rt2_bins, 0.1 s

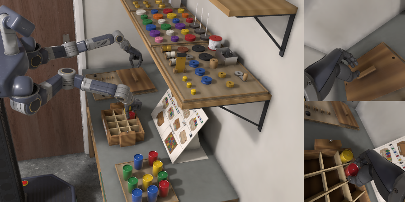R 590 -32 896, 0 0 -100, 68 73 0, 25, tips 14 18 124, 15 72 126, 7 45 63, -10 42 56, -22 42 51. L 709 421 949, 0 0 -100, -100 -9 0, 16, tips 15 -32 124, 23 -63 125, 6 -62 125, -10 -40 66, -21 -39 60. Base. Camera 269 -1533 2026, 23 80 -56, 97 -24 5

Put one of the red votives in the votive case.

0 128 128 128 128 128 128 228 127 124 129 128 132 129 128 128 128 128 128 128 128 128 128 128 128 128 128 128 128 213 128 128 128 128 128 128 128 128 128 128 128 128 128 128 128 128 128 128
